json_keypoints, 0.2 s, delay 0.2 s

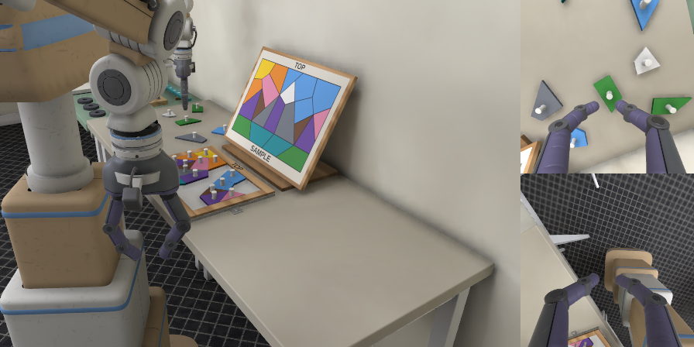R 237 -341 156, 0 0 -100, -100 0 0, 23, tips 0 -20 146, 0 20 146. L 211 565 67, 0 0 -100, -6 100 0, 23, tips 0 20 147, 0 -20 147. Base. Camera 343 -848 528, 7 89 -45, 100 -7 2
{"right": {"points": [236.2, -341.1, 275.9, 258.3, -340.6, 156.0, 215.0, -340.8, 155.8], "thumb": [0.0, -20.1, 146.4], "index": [0.0, 19.7, 146.3]}, "left": {"points": [211.5, 565.2, 187.4, 210.3, 586.6, 67.3, 212.7, 543.4, 67.4], "thumb": [0.0, 20.0, 146.6], "index": [0.0, -19.8, 146.9]}, "base": [0.0, 0.0, 0.000]}

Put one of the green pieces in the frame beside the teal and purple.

{"right": {"points": [236.0, -341.4, 275.9, 258.1, -340.9, 155.9, 214.8, -341.1, 155.8], "thumb": [0.0, -20.3, 146.4], "index": [0.0, 19.8, 146.3]}, "left": {"points": [211.0, 572.2, 166.3, 210.0, 594.4, 46.4, 212.4, 551.2, 46.2], "index": [0.0, -19.6, 146.9]}}
